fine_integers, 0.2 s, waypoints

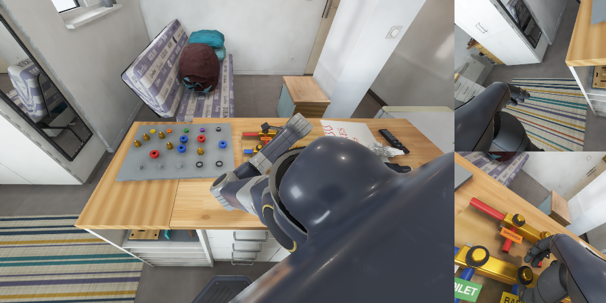R 309 -610 982, -1 0 -100, 57 -82 0, 37, tips 15 21 124, 24 73 125, 6 73 125, -10 39 64, -21 38 57. L 422 329 1065, 0 0 -100, -100 0 0, 96, tips 15 12 123, 21 -106 124, 4 -106 125, -13 -107 122, -28 -104 102. Base. Head -45 48. Camera 89 -56 1551, 47 -47 -74, -71 -71 0
30892,-61028,98200,29978,9341,-98,3718,1478,2084,12415,2411,7264,12520,623,7340,12537,-1002,3928,6361,-2121,3829,5661,42183,32946,106493,22199,-22199,-13,9600,1502,1201,12308,2111,-10567,12423,400,-10621,12530,-1255,-10690,12155,-2815,-10437,10222,0,0,0,-7839,8369

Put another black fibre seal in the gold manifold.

31492,-60259,100952,29899,9603,-113,3712,1503,2151,12419,2404,7221,12515,619,7347,12533,-1003,3926,6508,-2121,3829,5861,42186,32948,106499,22189,-22189,-3,9600,1502,1199,12308,2110,-10567,12423,399,-10620,12530,-1255,-10691,12154,-2815,-10437,10222,-24,-7,0,-7830,8366
